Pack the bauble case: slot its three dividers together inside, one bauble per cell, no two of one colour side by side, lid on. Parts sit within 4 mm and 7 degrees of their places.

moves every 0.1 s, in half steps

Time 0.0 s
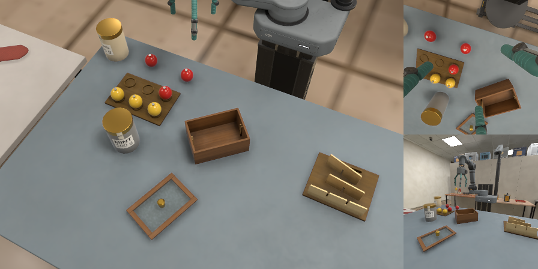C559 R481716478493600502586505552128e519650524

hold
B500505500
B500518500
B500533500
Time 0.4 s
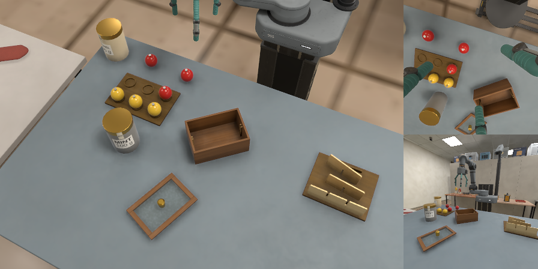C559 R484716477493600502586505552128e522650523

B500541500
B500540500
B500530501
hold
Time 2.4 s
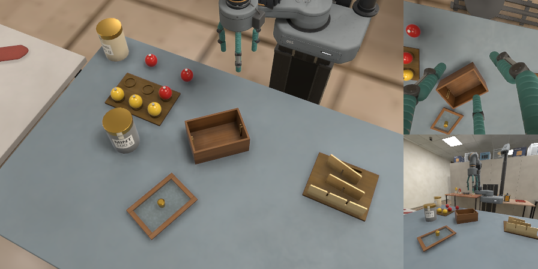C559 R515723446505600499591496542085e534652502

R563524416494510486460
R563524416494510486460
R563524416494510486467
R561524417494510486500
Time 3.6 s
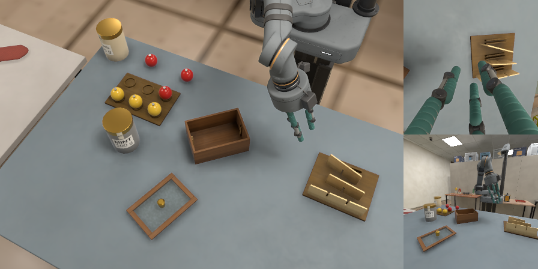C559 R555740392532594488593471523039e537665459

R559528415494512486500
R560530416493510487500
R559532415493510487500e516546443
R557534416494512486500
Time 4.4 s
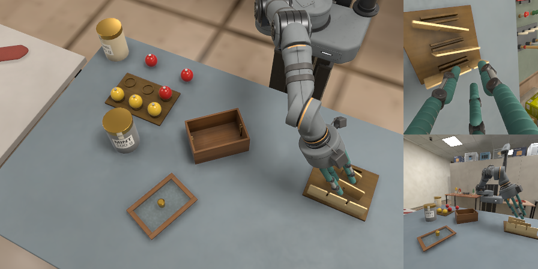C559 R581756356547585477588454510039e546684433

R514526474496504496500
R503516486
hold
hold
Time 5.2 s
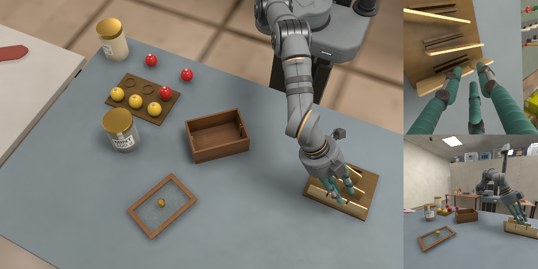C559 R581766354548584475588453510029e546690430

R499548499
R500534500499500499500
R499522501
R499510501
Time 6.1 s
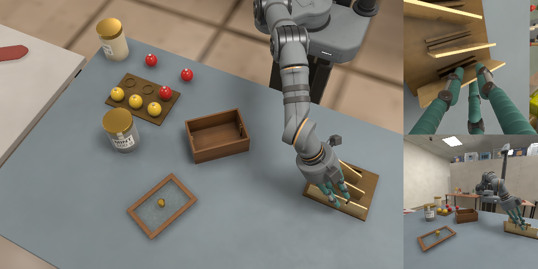C559 R581773354548584474588453510023e546694429

hold
hold
hold
hold
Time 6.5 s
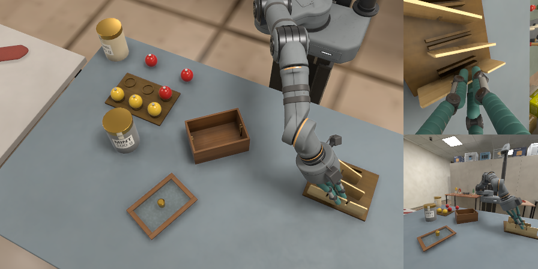C559 R581773354548584474588453510009e546694429

hold
hold
hold
R500476500
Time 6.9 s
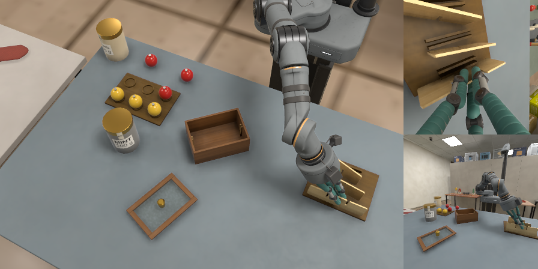C559 R581773354548584474588453510009e546694429

R497454503500502500500
R482452513501512501500
R468462522500524500500
R458470526500530500500e484468560
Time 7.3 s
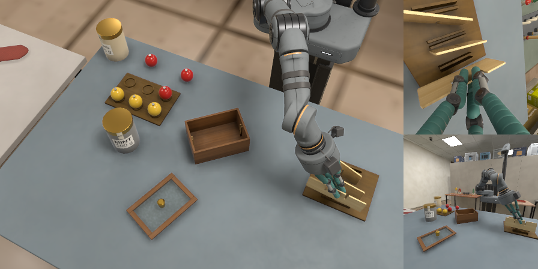C559 R577764356545584470588453502008e544686435

R454476527501534499500
R455482526501536499500
R458484526501536501500
R456486527501536501500
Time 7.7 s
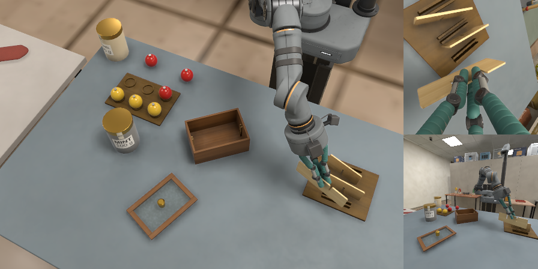C559 R567759362536584459585453477008e542679448

R455486529500538500500
R454486527500538500500
R454486527501536501500
R456488527501536501500
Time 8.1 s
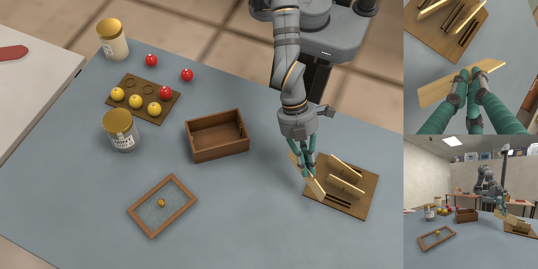C559 R557756368522584450575453454008e541672460

R456490527501538501500
R452490529501538501500
R452490529501538499500
R454492530501538499500
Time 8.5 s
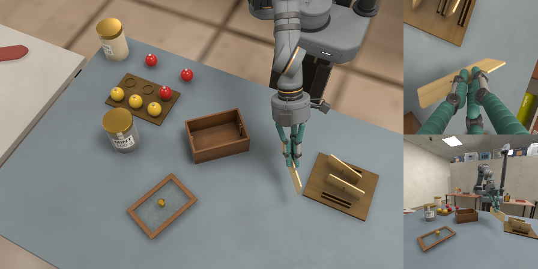C559 R547753375507584446559453435008e541667468

R454492530501538501500
R452492529501538501500
R454492530500538500500
R452492529500538500500e504502527
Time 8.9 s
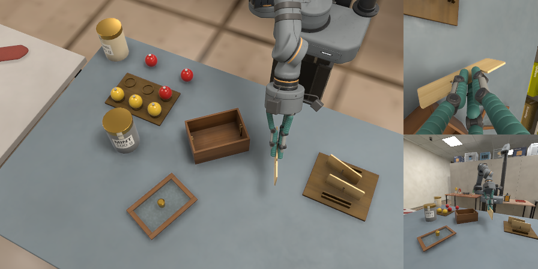C559 R537752381492584446539453421008e542664474

R452492529500538500500e506508525
R454494530500538500500e506506520
R454494530500538500500
R454494530501538501500
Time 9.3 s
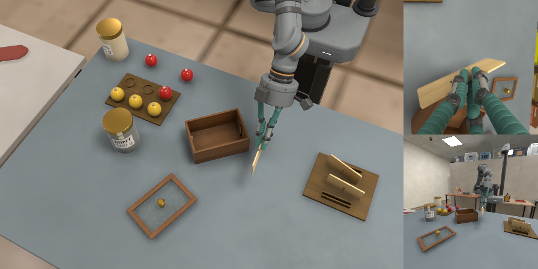C559 R526750388477584451514453413008e543665479

R452496532501538501500
R452496532500538500500
R455498532500538500500
R455498532501538501500
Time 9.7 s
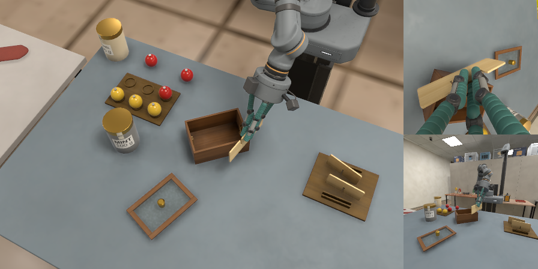C559 R516749395464584460489453412008e543666480

R452498532501538501500
R452500532500538500500
R455500532499536501500
R455502532500536503500
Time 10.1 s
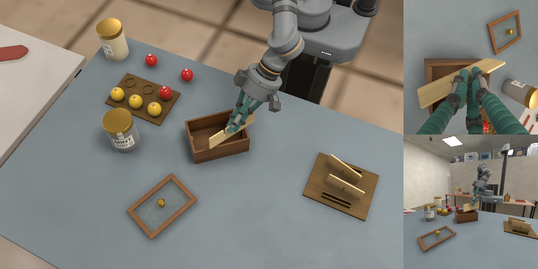C559 R506749403454584472464453419008e542667479

R455506532501536501500
R459508527500534500500
R466512523500528500500
R476516519500520500500
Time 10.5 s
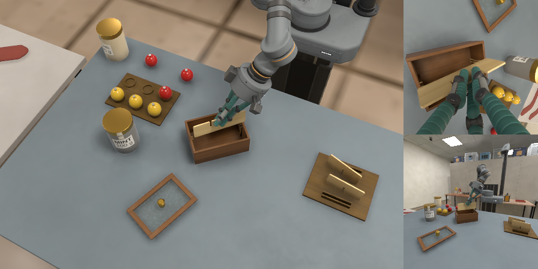C559 R497751409448584485445453431008e540669476

R485520513500510500500
R490514507
hold
R500500500500500500500
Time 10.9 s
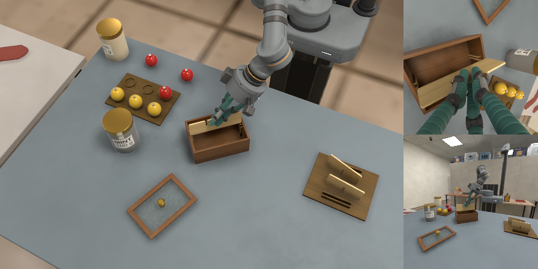C559 R494753411447584487442453434008e539670475

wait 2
R503502500
R507506501500502500500
R506510503
R503512500
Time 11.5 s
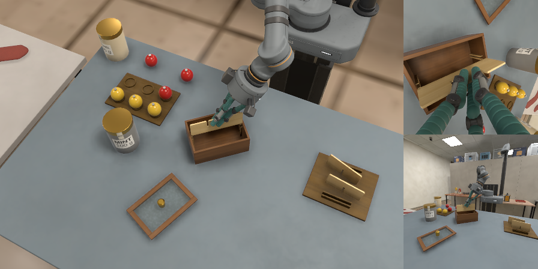C559 R495755411447584488441453434008e539671475

R500512500
R499512499
R499512501
R500510500
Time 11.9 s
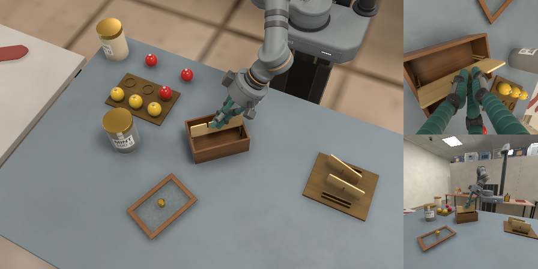C559 R495757411447584488441453434008e539672474

R500510500
R500510500
R500512500
R500512500
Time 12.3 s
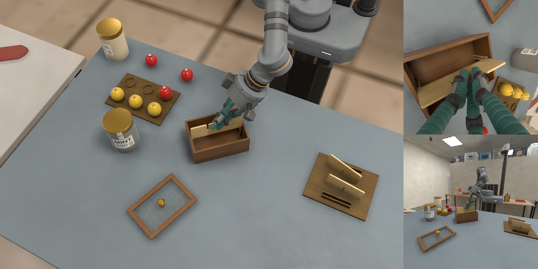C559 R495760411447584488441453434008e539673473

R500512500
R500510500
R500510500
R501510501
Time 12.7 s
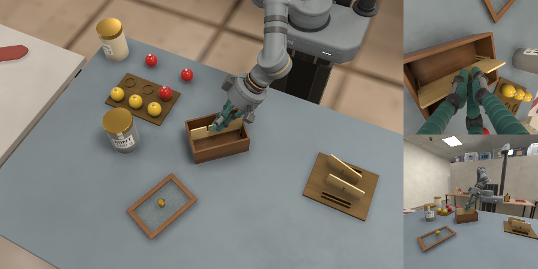C559 R495762411447584488441453434008e539674473

R501512501
R500512500
R500512500
R500510500
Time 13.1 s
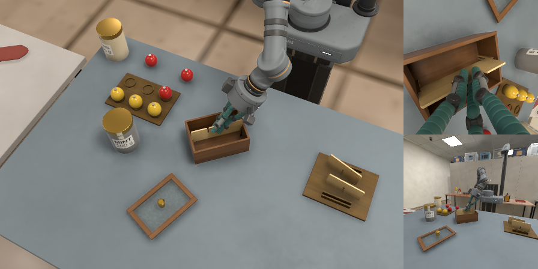C559 R495765411447584488441453434008e539675472

R500510500
R500512500
R500512500
R500510500
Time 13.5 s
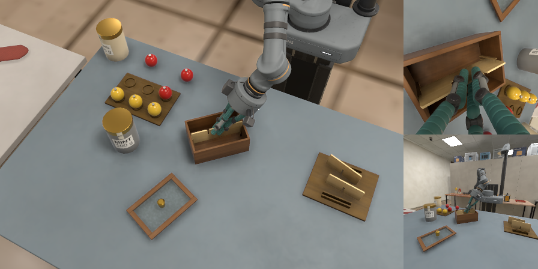C559 R495767411447584488441453434008e539677471

R500510500
R500510500
R500512500
R500512500
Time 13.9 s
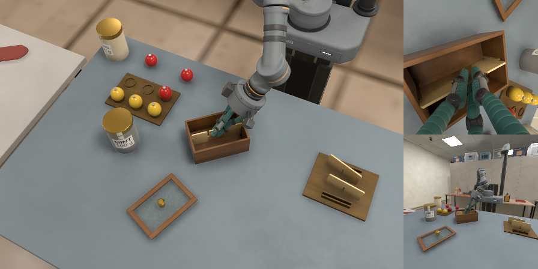C559 R495770411447584488441453434008e539678471

R500512500
R500510500
R500510500
R500510500
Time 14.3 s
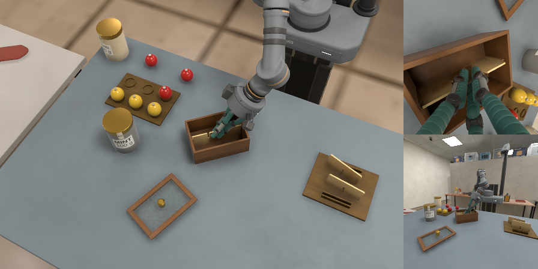C559 R495772411447584488441453434008e539679470

R500512500
R500512500
R500500500
hold
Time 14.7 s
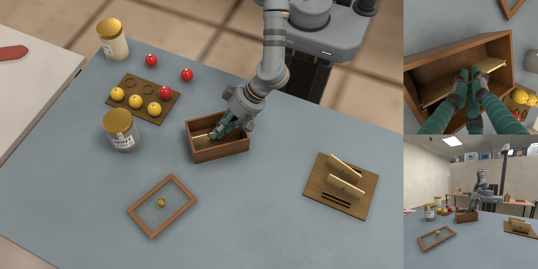C559 R495773411447584487441453434008e539680470

hold
hold
hold
hold
R500500500500500500512
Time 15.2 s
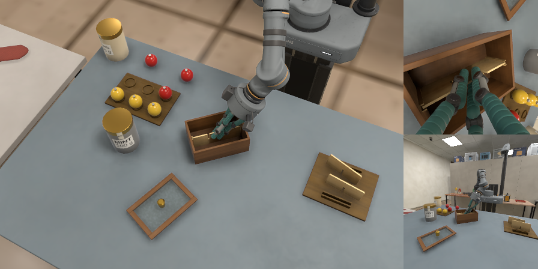C559 R495773411447584488441453434008e539680470

hold
hold
hold
hold
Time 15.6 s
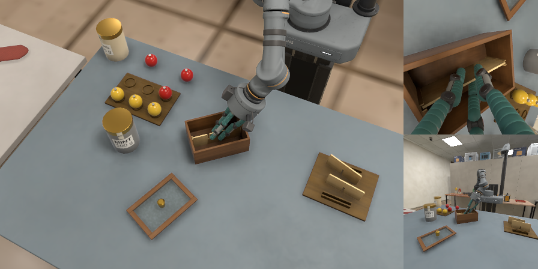C559 R495773411447584488441453434021e539680470

R500486500
R500464500
R500438500
R500416500
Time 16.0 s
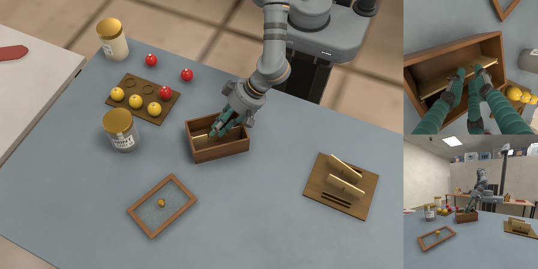C559 R495765411447584487441453434021e539676472

R516414496501496499500
R538424487506490497516
R562448480508482494500
R585472471511474489500
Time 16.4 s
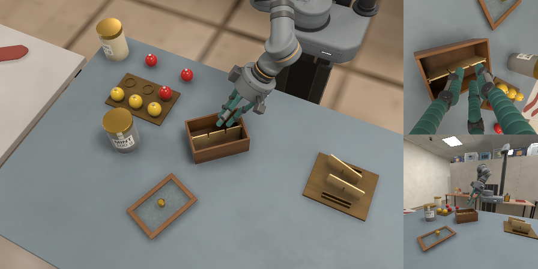C559 R503749408451586486446457428029e541667475

R593488468513470487500
R594496469515470487500
R596502471515470487500
R597502469513468487500
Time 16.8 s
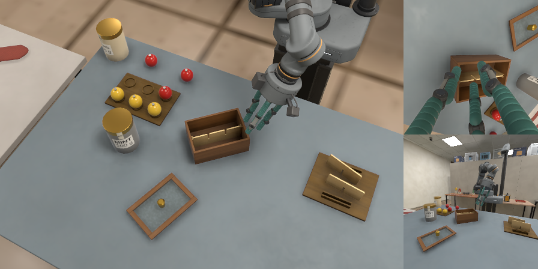C559 R524748401463592485461470413036e546666469

R596504471511468486500
R596506471513468484500
R594508469514470486500
R594512467513470487500e528520454
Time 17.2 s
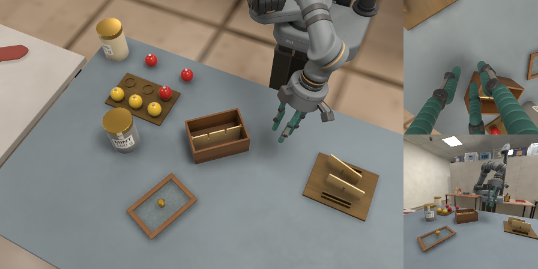C559 R545749395477596487481482403036e551667461

R597514469513468487500e531524452
R595514472513468484500
R593516471513468484500
R592522469511468486500
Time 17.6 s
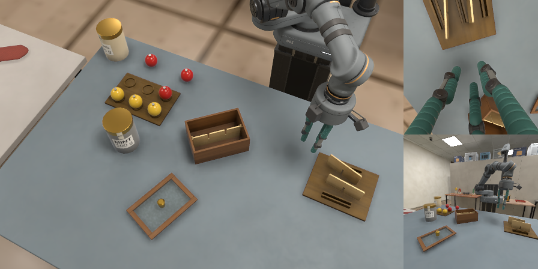C559 R567752388490599493504493400036e558672449

R586526472510470487500
R575528478510474490500
R555528484508482491500
R534530491504490493500
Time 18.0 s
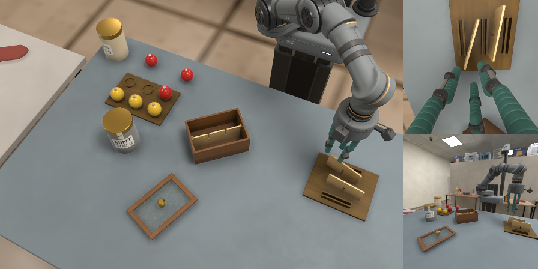C559 R583758383498600500523501403036e566678438

R514522494
R504508499499498499500
R500500500
hold
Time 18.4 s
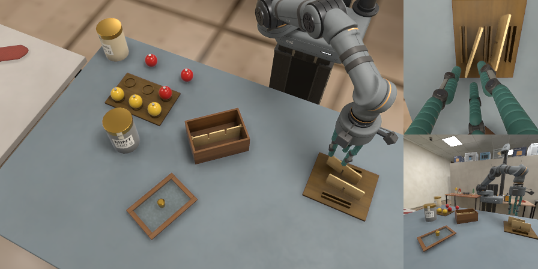C559 R585761382500600500525500403036e566679437

R500500500500500500492
R501512499
R503530497
R501542499
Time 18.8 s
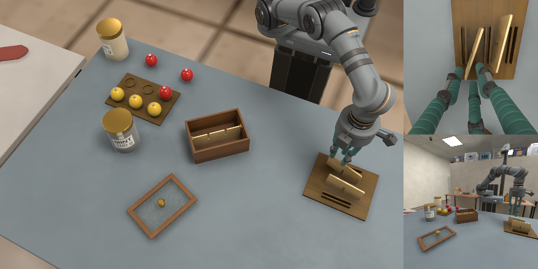C559 R586764382500600500525501403029e567681436

R501542499
R500534500
R500522500
R500512500
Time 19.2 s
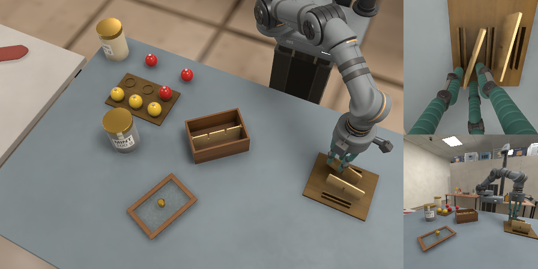C559 R586772382500600501525501403029e567684435

hold
hold
R499498501500500500471
hold
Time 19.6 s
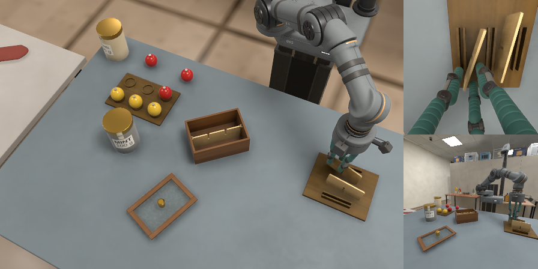C559 R586772382500600500525500403028e567684435

R500500500
hold
hold
hold
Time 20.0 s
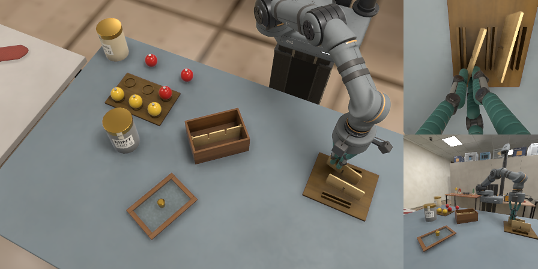C559 R586772382500600500525501403010e567684435

hold
hold
hold
hold
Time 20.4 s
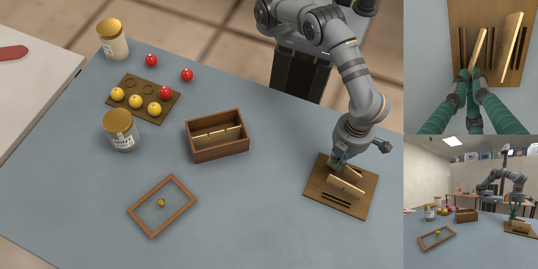C559 R586772382500600500525501403009e567684435

R500476500
R493454504500502500500
R466448514500506500500e475474526
R437454527500510500500e458472537
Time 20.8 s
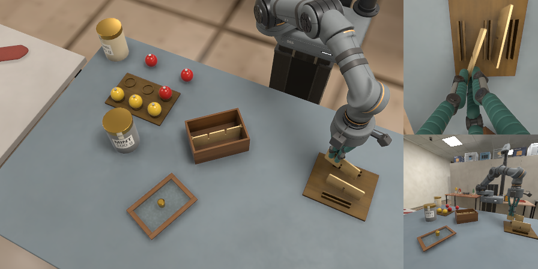C559 R581763384500600500522500403009e565680438

R414460536500514500500e448466544
R406470542501518499500e442472547
R404476543503518500500
R406480542501518501500
